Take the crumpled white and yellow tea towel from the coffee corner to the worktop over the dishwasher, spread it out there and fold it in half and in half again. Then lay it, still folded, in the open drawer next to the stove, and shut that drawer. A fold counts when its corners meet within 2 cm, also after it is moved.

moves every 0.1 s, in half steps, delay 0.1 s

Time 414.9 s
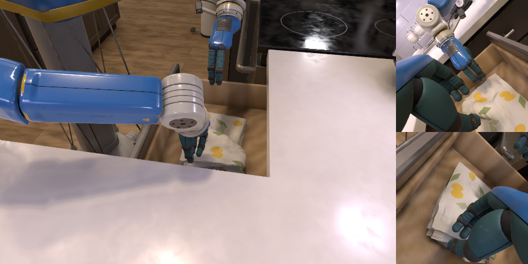C544 R500620356495599487534514593012t515533624i521560625m504560625e418550330 L514596399496597476516524596034t515478624i521429626m504429625e538517505

R498494498498536502500e484494491
R498494500498536502500
R500494500500536500500
R500494500500538500500
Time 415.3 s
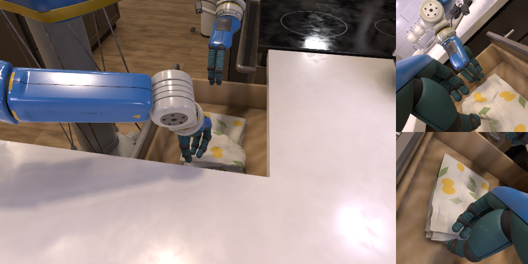C544 R500620355491599487555515582012t515533624i521560625m504560625e415550328 L514596399496597476516524596034t515478624i521429626m504429625e538517505

R500494498500538500500
R498496498498538502500
R498496498498536502500
R498494500498536500500
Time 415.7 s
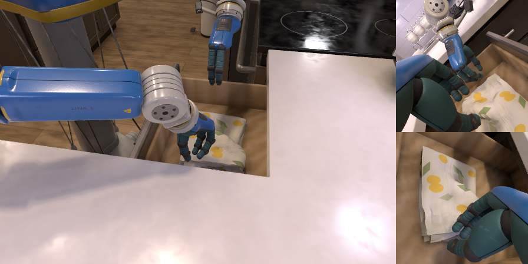C544 R500619355487599490575516565012t515533624i521560625m504560625e411550327 L514596399496597476516524596034t515478624i521429626m504429625e538517505

R498496500500536500500
R498498500500536500500
R496500500500534500500
R496500500500532500500
